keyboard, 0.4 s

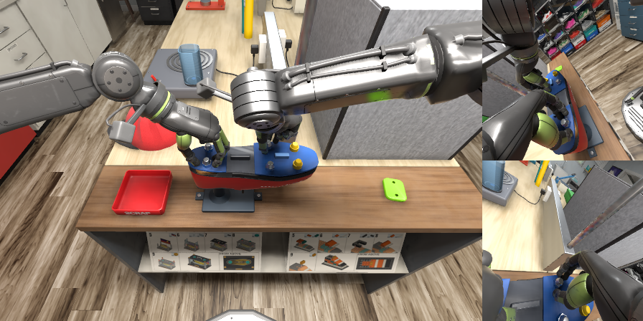R 63 385 373, 1 100 3, 50 -4 87, 24, tips 15 27 125, 23 66 126, 6 66 125, -10 40 66, -21 39 59. L -74 385 322, 4 100 -1, -100 4 -9, 24, tips 15 -27 124, 24 -66 125, 6 -66 125, -10 -40 66, -22 -39 60. Base. Head 0 50. Camera 1392, 0 77 64, 100 0 0

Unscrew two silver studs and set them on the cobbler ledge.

L> a1
